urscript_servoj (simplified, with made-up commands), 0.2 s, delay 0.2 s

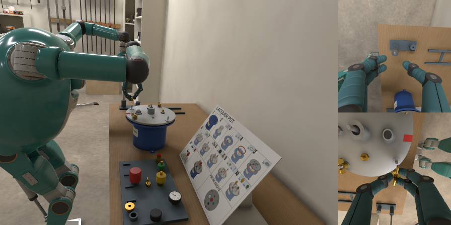R joints 102 34 -64 105 -91 98 83, 411 17 222, 1 0 -100, -99 -14 -1, 6, tips 0 -12 146, 12 14 147, -12 9 146. L joints 94 108 -74 115 -75 83 28, 395 423 249, 1 0 -100, 100 -1 1, 34, tips 0 26 145, 12 -25 147, -12 -25 146. Torso joints 434. Base. Camera 296 -1024 561, 27 89 -37, 96 -26 9
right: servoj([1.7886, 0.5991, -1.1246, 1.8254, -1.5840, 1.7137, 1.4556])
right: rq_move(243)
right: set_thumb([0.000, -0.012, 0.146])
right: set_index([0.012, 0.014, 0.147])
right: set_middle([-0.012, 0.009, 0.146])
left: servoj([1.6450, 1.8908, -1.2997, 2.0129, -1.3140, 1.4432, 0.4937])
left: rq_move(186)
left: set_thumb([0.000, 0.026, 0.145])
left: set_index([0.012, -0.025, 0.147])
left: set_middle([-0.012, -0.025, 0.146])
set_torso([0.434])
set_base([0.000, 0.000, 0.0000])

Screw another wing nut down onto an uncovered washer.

right: servoj([1.7831, 0.6091, -1.1302, 1.8459, -1.5962, 1.7129, 1.4706])
right: rq_move(255)
right: set_thumb([0.000, -0.004, 0.142])
right: set_index([0.012, 0.005, 0.144])
right: set_middle([-0.012, 0.005, 0.145])
left: set_thumb([0.000, 0.026, 0.146])
left: set_index([0.012, -0.025, 0.146])
set_base([0.000, 0.000, 0.0001])
